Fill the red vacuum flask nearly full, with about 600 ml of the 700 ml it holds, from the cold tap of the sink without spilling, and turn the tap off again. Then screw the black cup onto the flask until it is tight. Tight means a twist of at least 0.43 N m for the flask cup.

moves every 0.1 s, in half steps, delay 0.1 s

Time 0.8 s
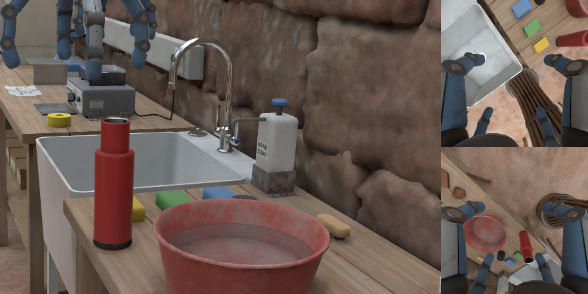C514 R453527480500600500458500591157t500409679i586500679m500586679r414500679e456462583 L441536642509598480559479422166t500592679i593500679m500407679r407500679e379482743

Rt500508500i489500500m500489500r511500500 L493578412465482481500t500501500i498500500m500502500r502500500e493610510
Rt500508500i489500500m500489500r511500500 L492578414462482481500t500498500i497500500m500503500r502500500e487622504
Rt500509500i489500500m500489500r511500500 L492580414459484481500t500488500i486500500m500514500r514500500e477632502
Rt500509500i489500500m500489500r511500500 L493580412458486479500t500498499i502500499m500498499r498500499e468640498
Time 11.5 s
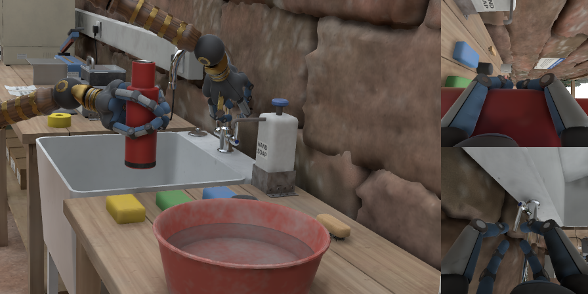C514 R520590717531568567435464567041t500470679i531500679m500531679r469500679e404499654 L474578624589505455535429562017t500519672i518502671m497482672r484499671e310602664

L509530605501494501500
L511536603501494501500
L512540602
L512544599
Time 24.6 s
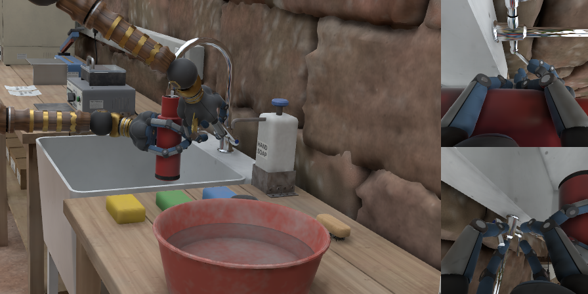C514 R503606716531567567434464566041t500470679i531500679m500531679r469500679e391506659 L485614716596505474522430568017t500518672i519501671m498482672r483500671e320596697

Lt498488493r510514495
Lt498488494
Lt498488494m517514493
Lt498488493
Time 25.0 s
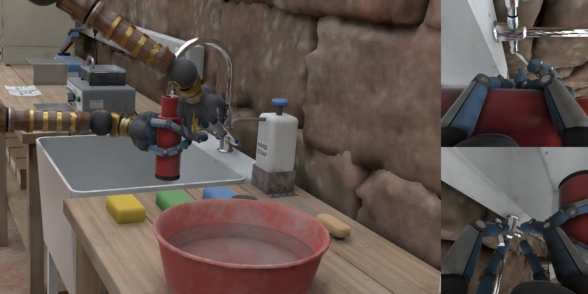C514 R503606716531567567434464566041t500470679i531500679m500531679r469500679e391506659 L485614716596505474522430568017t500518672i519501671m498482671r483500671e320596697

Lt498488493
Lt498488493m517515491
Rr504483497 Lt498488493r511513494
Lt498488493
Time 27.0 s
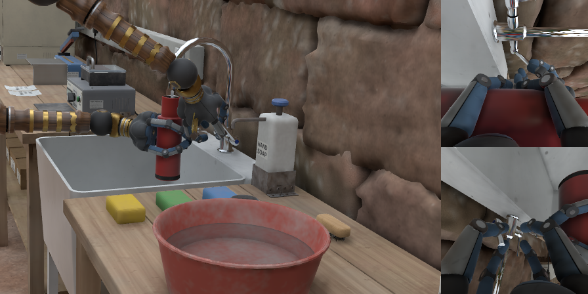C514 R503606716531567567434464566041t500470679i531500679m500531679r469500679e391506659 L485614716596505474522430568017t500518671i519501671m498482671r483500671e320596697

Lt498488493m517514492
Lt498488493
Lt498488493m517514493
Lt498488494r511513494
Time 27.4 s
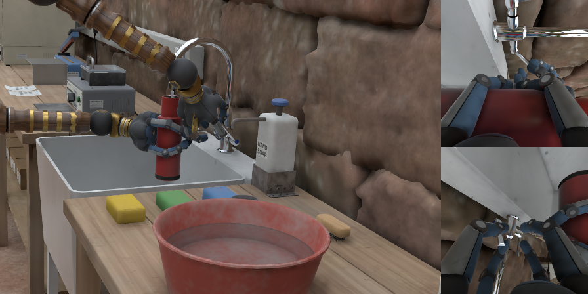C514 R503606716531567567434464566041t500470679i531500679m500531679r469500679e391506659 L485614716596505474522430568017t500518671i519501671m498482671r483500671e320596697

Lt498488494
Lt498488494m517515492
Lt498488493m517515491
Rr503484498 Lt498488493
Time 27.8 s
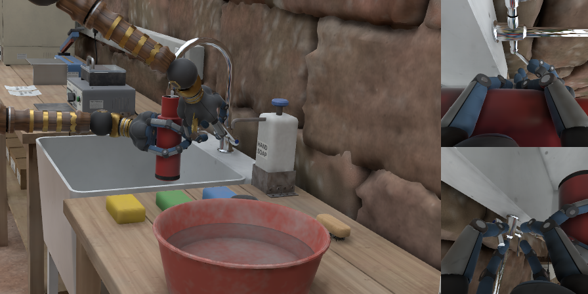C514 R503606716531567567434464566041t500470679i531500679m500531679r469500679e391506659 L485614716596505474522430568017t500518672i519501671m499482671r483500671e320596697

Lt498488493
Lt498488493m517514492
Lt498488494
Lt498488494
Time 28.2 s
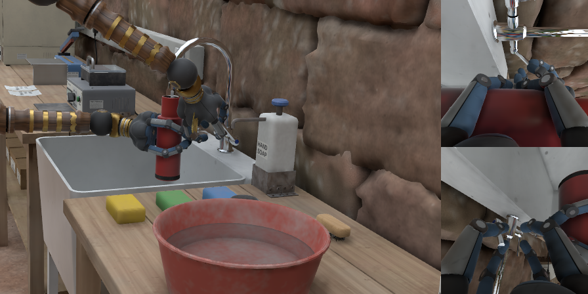C514 R503606716531567567434464566041t500470679i531500679m500531679r469500679e391506659 L485614716596505474522430568017t500518671i519501671m499482671r484500671e320596697

Lt498488494
Lt498488493
Lt498488493
Lt498488493i486489493
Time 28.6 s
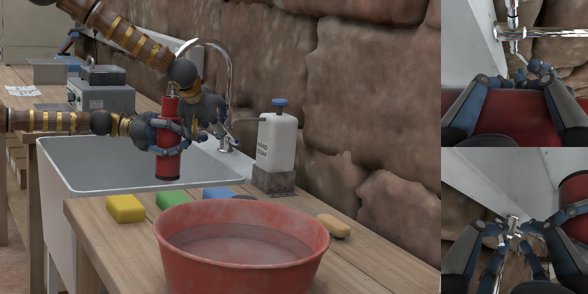C514 R503606716531567567434464566041t500470679i531500679m500531679r469500679e391506659 L485614716596505474522430568017t500518671i519501671m499482671r484500671e320596697

Lt498488494m517514493
Lt498488494
Lt498488494
Lt498488493m517515492r510514495
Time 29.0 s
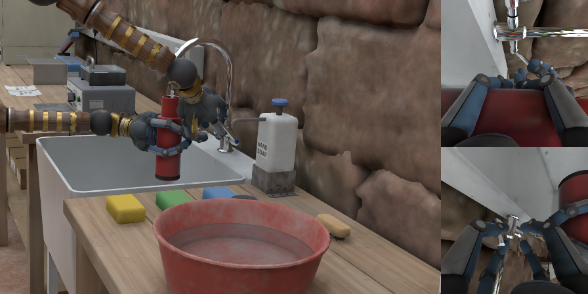C514 R503606716531567567434464566041t500470679i531500679m500531679r469500679e391506659 L485614716596505474522430568017t500518672i518501671m499481672r484500671e320596697

Lt498488493m517515491
Lt498488493
Lt498488493
Lt498488493m517514492
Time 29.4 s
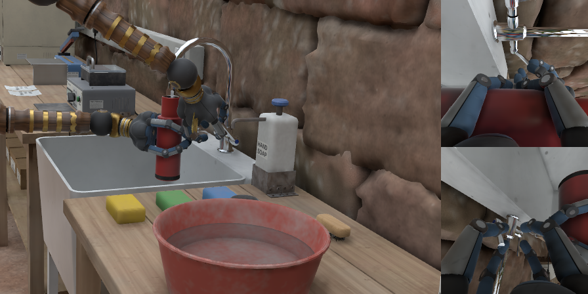C514 R503606716531567567434464566041t500470679i531500679m500531679r469500679e391506659 L485614716596505474522430568017t500518671i518501671m499482671r483500671e320596697

Lt498488494
Lt498488494
Lt498488494r511514494
Lt498488493m517514493
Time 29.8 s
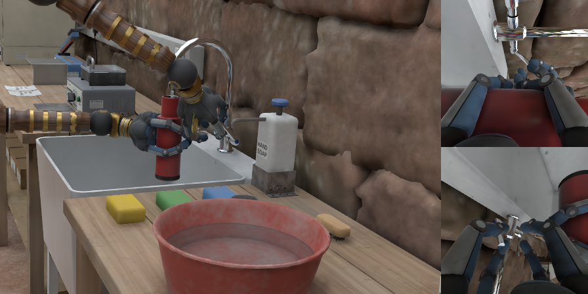C514 R503606716531567567434464566041t500470679i531500679m500531679r469500679e391506659 L485614716596505474522430568017t500518672i518501671m499482671r483500671e320596697

Lt498488493
Lt498488493
Lt498488493m517515491
Lt498488493
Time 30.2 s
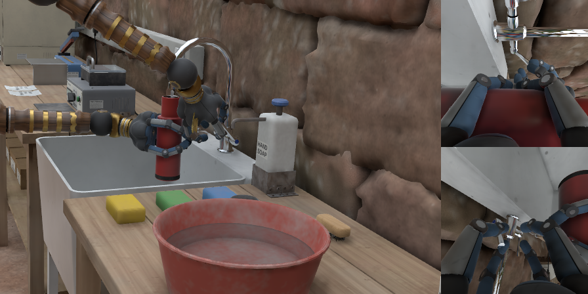C514 R503606716531567567434464566041t500470679i531500679m500531679r469500679e391506659 L485614716596505474522430568017t500518671i518501671m499482672r483500671e320596697

Lt498488494i487488494
Lt498488494m517514493
Lt498488494
Lt498488493
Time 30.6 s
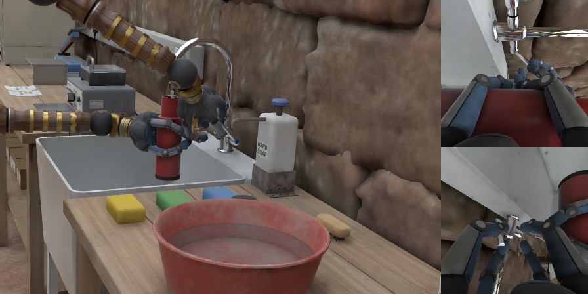C514 R503606716531567567434464566041t500470679i531500679m500531679r469500679e391506659 L485614716596505474522430568017t500518672i519501672m499481672r483500671e320596697

Lt498488493m517515491
L500496497t498488493
Lt498488493
Lt498488493m517514492
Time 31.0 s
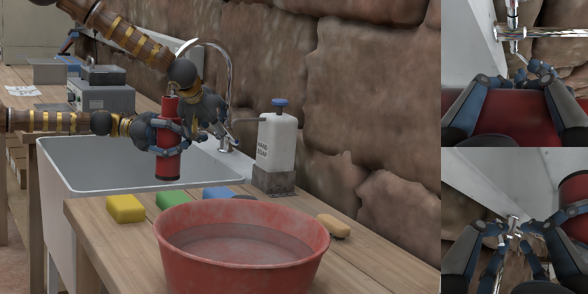C514 R503606716531567567434464566041t500470679i531500679m500531679r469500679e391506659 L485614716596505474522430568017t500518671i519501672m499482671r483500671e321596697

Lt498488493i486489493
Lt498488493
Lt498488494
Lt498488493
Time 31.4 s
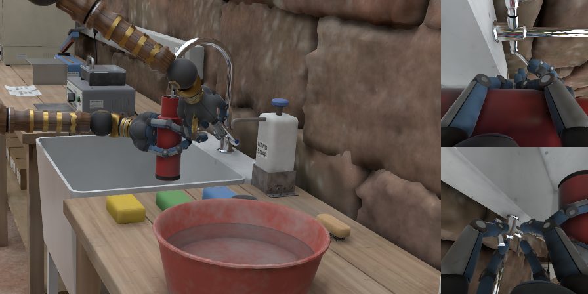C514 R503606716531567567434464566041t500470679i531500679m500531679r469500679e391506659 L485614716596505474522430568017t500518671i519501671m499482671r483500671e321596697

Lt498488493
R513502485 Lt498488493
R538494496 Lt498488494
R562486507 Lt498488494
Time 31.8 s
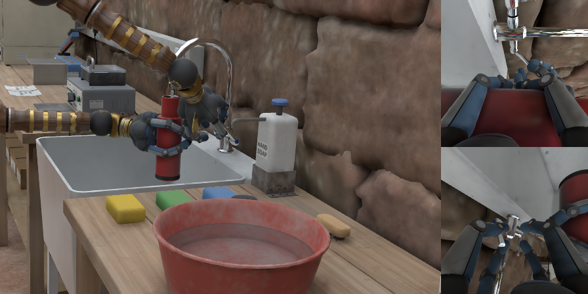C514 R506606717531568567434465566041t500470679i531500679m500531679r471498678e393507658 L485614716596505474522430568017t500518671i519501671m499482671r483500671e321596697

R556472507r501486499 Lt498488493
R531458509r499504501 Lt498488493
R521452513r498510501 Lt498488493
R522458515r498511501 L493492501t498488493
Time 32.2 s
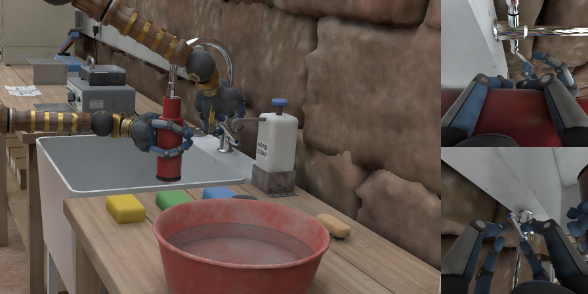C514 R516599719531568566435464567041t500470679i538498681m500531679r471490678e401504655 L486615716596505474522430568017t500518671i519501671m499482671r483500671e320596696

R529462516i492502497r499509501 Lt498488493
R534470518i488503496r499506501 Lt498488494m517514493
R535480511i486502495 Lt498488494
R531486501i484498495 Lt498488493
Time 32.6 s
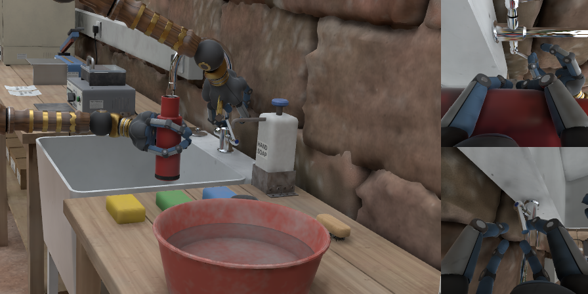C514 R521594724530568567435464567041t500470679i537506681m500531679r469500679e407503652 L485614716596505474522430568017t500518672i519501671m499482672r483500671e320596697

R523490495i486496495 L499494496501500504500t498488493
R517492495i486495495 Lt498488493m517515491
Ri487494495 Lt498488493
R509496489i488492496 L501496496t498488493
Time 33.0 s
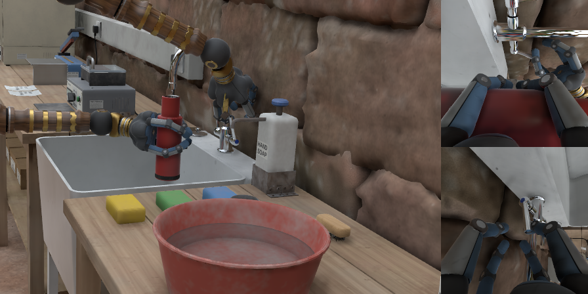C514 R524593725531568567436463567041t500470679i532509679m500531679r469500679e409504650 L485614716596505474522430568017t500518671i519501671m499482671r483500671e320596697

R506496489i488490496 L499496499t498488493m517514492r511513494
Ri488489496 Lt498488493
Ri489488496 Lt498488493
Ri490487496 Lt498488494
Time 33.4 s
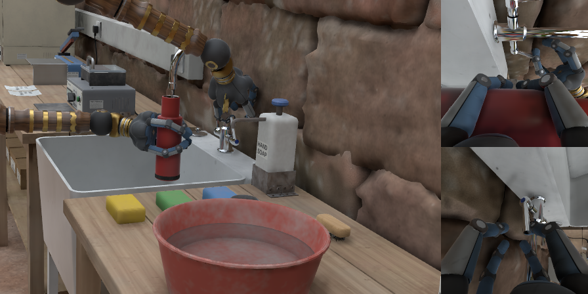C514 R524593726531568567436463567041t500470679i530508679m500531679r469500679e409504650 L485614716596505474522430568017t500518671i519501671m499482671r484500671e320596697

Ri490487496 Lt498489494
Ri490486496 L500496497t498488494r510514495
R499500482i490485496 Lt498488494
R468518467i491485496 Lt498488494
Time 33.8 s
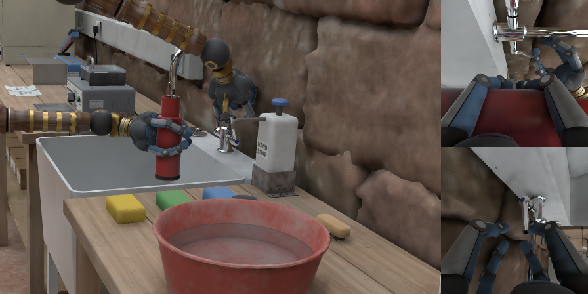C514 R523593726531567567436463567041t500470679i528505678m500531679r469500679e408504651 L485614716596505474522430568017t500518672i519501671m499482671r483500671e320596697

R446532452i493484496 L499494496t498488493i486488493
R463520458i498483497 Lt498488493
R493498481i502493500 Lt498488493
R513488499i507507504 Lt498488493
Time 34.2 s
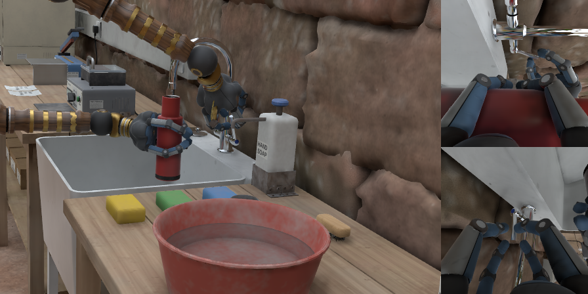C514 R517597719532567567436464567041t500470679i522488674m500531679r469500679e402503654 L485614715596505474522430568017t500518671i519501671m499482671r483500671e320596696

R518486507i508510504 L499498501501500504500t498488493
R518482510i506509503 L500496500t498488494
R517482509 Lt498488494
R520484509i500504500 Lt498488494
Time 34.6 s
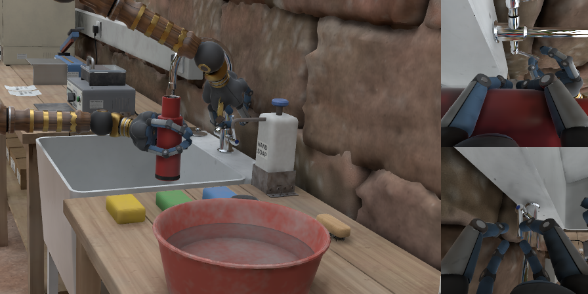C514 R521594721531568566435464567041t500470678i534497680m500531679r469500679e406503652 L485614716596506474522430568017t500518672i519501671m499482671r483500671e320596697

R521488507i497505499 Lt498488493m517514493
R520492509i495505499 L500496497t498488493
R517494509i493504498 Lt498488493
R510494507i491504498 Lt498488494m517515492
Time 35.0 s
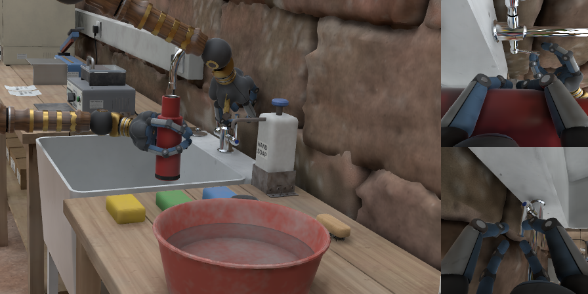C514 R526593722531569566435464567041t500470679i537499680m500531679r469500679e410504649 L485614716596506474522430568017t500518671i519501671m499481672r483500671e320596697

Ri490504497 Lt498488493m517515491
Ri488504497 Lt498488493
Ri487504496 Lt498488493
Ri486504496 Lt498488494r511513494
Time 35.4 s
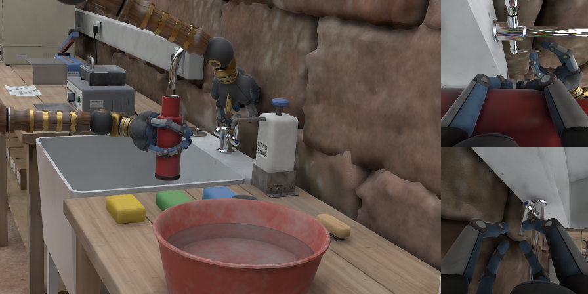C514 R526593722530569566435464567041t500470679i537499681m500531679r469500679e411504649 L485614716596506474522430568017t500518671i519501671m499482671r483500671e320596697

Ri485504495 Lt498488494
Ri484504495 Lt498488494m517514493
Ri483504494 Lt498488493
Ri482504494 L499496499t498488493
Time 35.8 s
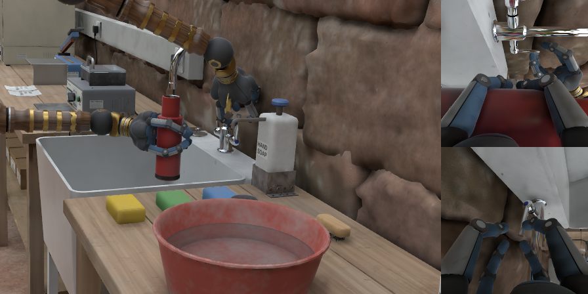C514 R526593722530569566435464567041t500470679i536499681m500531679r469500679e411504649 L485614716596506474522430568017t500518672i519501671m499481672r484500671e320596697

R500498506t500497500i484504493m500503500r497500500 L499496496t498488493m517515491
R493512504t500491500i490504494m500509500r491500500 L496490482t498488493i487488494
R484522501t500486500i498504494m500514500r486500500 L492482463503498503500t498488494
R476508490t500483500i509504497m500517500r483500500 L488474445t498488494
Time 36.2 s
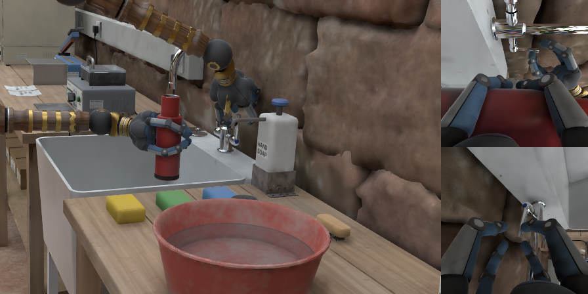C514 R524596723531569566435464567057t500461679i530502676m500538679r462500679e409505650 L484613712597506475522429567017t500518671i519501672m499482671r484500671e319597694

R472482468501500496500t500483500i522501500m500518500r482500500 L486466428501498504500t498488493i486488493m517514492
R477442442495488491500t500483500i528498504m500518500r482500500 L482460420t498488493r510514495
R483414425485472487500t500488500i522497504m500513500r487500500 L482458415500498503500t498488493
R489410411476462481500 L486460416t498488493
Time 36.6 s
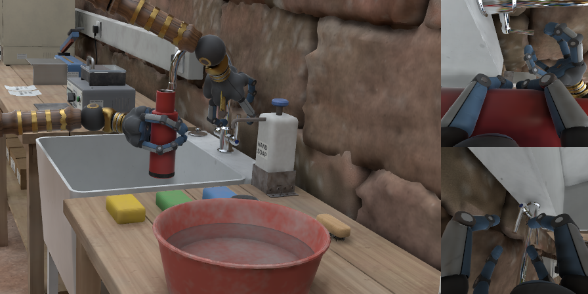C514 R519585712529570566427472562099t500440679i557502678m500559679r441500679e402496655 L481605696597506476521430568017t500518671i519501671m499482671r484500671e313600680

R491420404474454478500 L487464415t498488493
R492428399472450480500i502499500 L487466418t498488493
R493434395469450480500m500501500 L489464419t498488493
R495440391469448480500 L490464418t498488493
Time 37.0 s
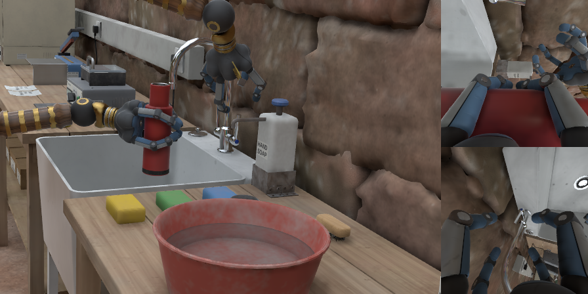C514 R518569690519579558406497535104t500438679i562500679m500562679r438500679e402489655 L479598678597506476521430568017t500518671i519501671m499482671r483500671e310602667

R494450387471448481500 L489464416t498488493
R497460381471448484500 L492464416t498488493
R499468378471448484500 L495464416501502501500t498488494
R501480377471448484500 L497466416501504501500t498488494e502498490
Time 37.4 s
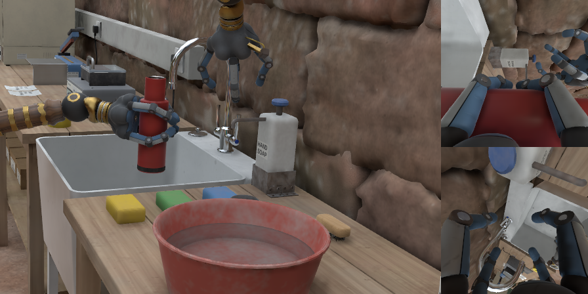C514 R517561664511588546401515494104t500438679i562500679m500562679r438500679e407488653 L478591659597506476521429568017t500518671i519501671m499482671r483500671e307602659

R500492376471450487500 L499466415500506503500t498488493e507500502
R502504376472452488500 L503468419500506503500t498488493m517514493e512500527
R502514378473454490500 L504470418500508503500t498488493
R504524383476456492500 L510474424500512503500t498488493r511513494e535498586
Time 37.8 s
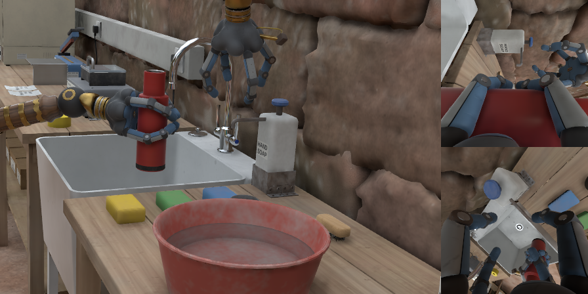C514 R518561637507595530413520455104t500438679i562500679m500562679r438500679e413494649 L479584640596506472524430567017t500518671i519501671m499481672r483500671e309602662

R505530387477458494500 L517478425500514503500t498488493m517515491e552492597
R505536395480462494500 L533480424501520501500t498488493e580480617
R506542403482466495500 L542488437501524501500t498488493e594468609
R506548408483468497500 L546502461500524503500t498488493m516514492e593464594
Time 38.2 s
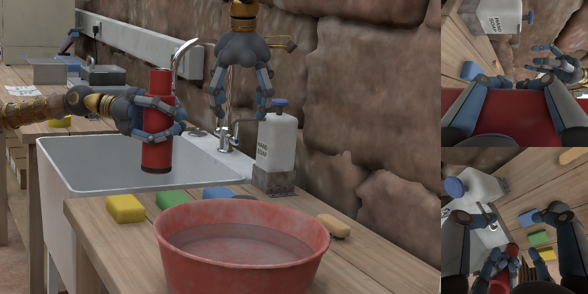C514 R519570613504599516432515428104t500438679i562500679m500562679r438500679e420504642 L486582625591506459533430563017t500518671i519501671m499482671r484500671e323598682

R507550415486470497500 L546512478501522504500t498488494e589456592
R506552419487474496500 L541520491503520503500t498489494e587444596
R504552427489476497500 L532524502501518501500t498488494e580436601
R505554434489478500500 L522526509501514501500t498488493e573432596
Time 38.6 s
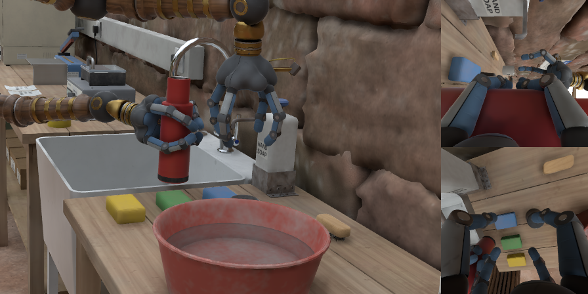C514 R522582594504600508449508414104t500438679i562500679m500562679r438500679e425514636 L495587620584505446542430558017t500518671i519500671m499482671r484500671e341588702

R505554442490480501500 L514522512503508503500t498488493e564434580
R504550452493482501500 L507516513t498488493i486489493r510513495e550444560
R502544462494486500500 L501508510t498488494e531466532
R501536472496490501500 L499498504501502504500t498488494e515484510
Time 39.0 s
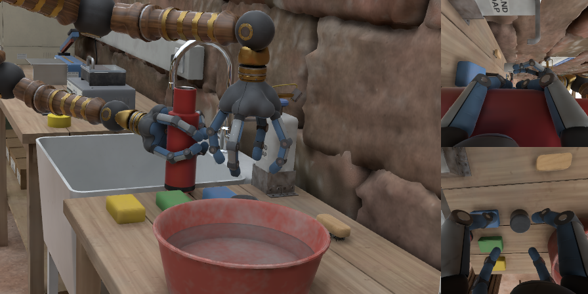C514 R523595583501600502462502408104t500438679i562500679m500562679r438500679e428522629 L497592621582505443544430557017t500518671i519501671m499482671r484500671e350577714

R499526482496494501500 Lt498488494e511492503
R497520491497496500500 Lt498488493
R497510497 Lt498488493m516514493
Lt498488493
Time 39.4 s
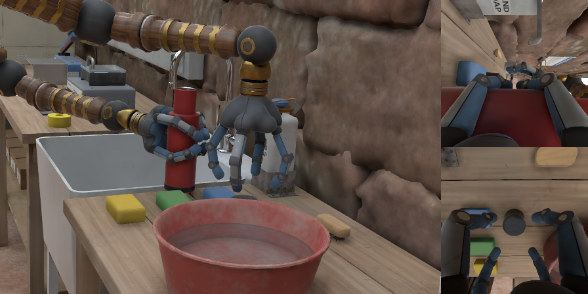C514 R524600580500600500465500406104t500438679i562500679m500562679r438500679e429525627 L497592621581505442545431557017t500518671i519501671m499482671r484500671e350577715

R497496500500500500500 Lt498488493
R496496501 Lt498488494
Lt498488494m516515492
Lt498488493
